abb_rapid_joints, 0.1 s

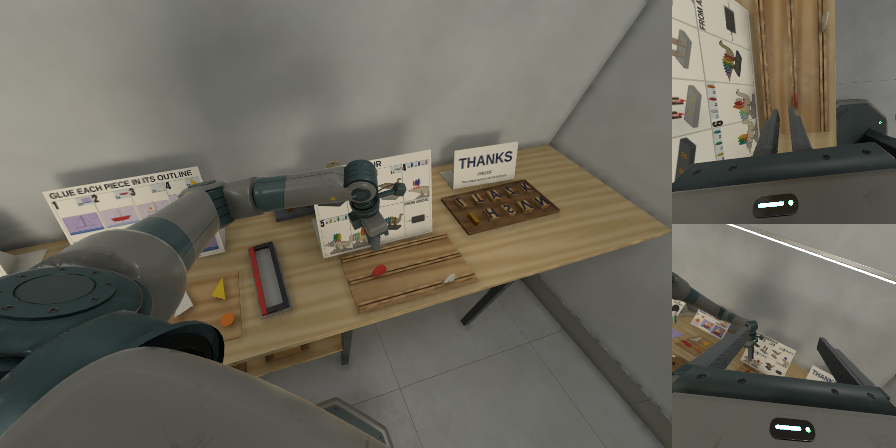R joints 26 47 48 128 -58 89 -16, 396 -361 646, 50 86 -7, 85 -48 21, 128. L joints 51 37 -62 113 -123 90 23, 574 146 161, 18 -16 -97, -67 -74 -1, 18. Torso joints 854. Base. Head 27 49. Camera 124 34 775, 58 30 -76, 46 -89 0
T_ROB_R: MoveAbsJ [26.5,46.8,47.6,127.6,-58.0,88.9,-16.1], vmax, fine, tool0;
T_ROB_R: g_MoveTo 128.0;
T_ROB_L: MoveAbsJ [51.0,37.4,-62.4,113.2,-123.5,89.7,22.7], vmax, fine, tool0;
T_ROB_L: g_MoveTo 17.6;
Set_torso [853.7];
Set_base [0.0,0.0,0.0];
Set_head [27.4,49.4];

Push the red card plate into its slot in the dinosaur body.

T_ROB_L: MoveAbsJ [49.6,34.5,-64.7,111.3,-125.8,87.3,19.3], vmax, fine, tool0;
T_ROB_L: g_MoveTo 19.8;
Set_base [0.1,0.1,0.0];
